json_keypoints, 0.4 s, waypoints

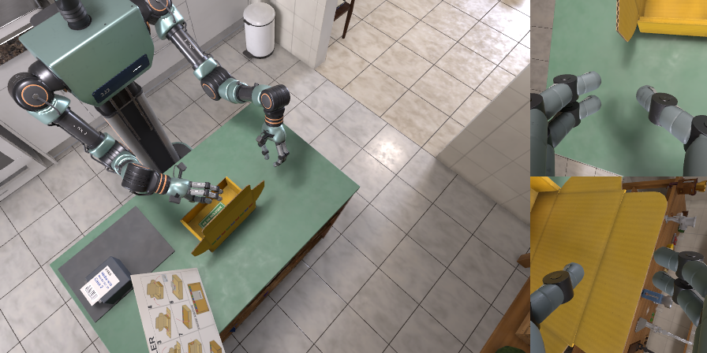R 633 -91 293, 66 51 -56, 44 34 83, 60, tips 0 -39 146, 12 38 146, -12 38 146. L 669 159 245, 25 -34 -91, -97 -6 -25, 30, tips 0 24 146, 12 -23 146, -12 -23 146. Base. Camera 1003 -238 1251, -28 30 -91, 75 66 -1
{"right": {"points": [554.1, -151.8, 360.0, 615.1, -104.8, 259.8, 650.5, -77.5, 325.8], "thumb": [0.0, -39.1, 145.6], "index": [11.5, 37.9, 146.4], "middle": [-11.5, 37.6, 146.4]}, "left": {"points": [638.2, 199.2, 354.1, 644.6, 157.2, 239.1, 692.9, 160.2, 251.6], "thumb": [0.0, 24.2, 145.7], "index": [11.5, -22.8, 146.3], "middle": [-11.5, -22.9, 146.5]}, "base": [0.0, 0.0, 0.000]}

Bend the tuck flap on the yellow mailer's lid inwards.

{"right": {"points": [553.5, -148.7, 360.9, 614.5, -101.8, 260.5, 649.9, -74.3, 326.6], "thumb": [0.0, -39.0, 145.8], "index": [11.5, 38.4, 146.3], "middle": [-11.5, 37.9, 146.4]}, "left": {"points": [637.6, 202.7, 353.6, 644.1, 160.3, 238.8, 692.3, 163.4, 251.2], "thumb": [0.0, 24.2, 145.8], "index": [11.5, -23.2, 146.3], "middle": [-11.5, -22.5, 146.6]}, "base": [3.1, -68.4, -0.009]}
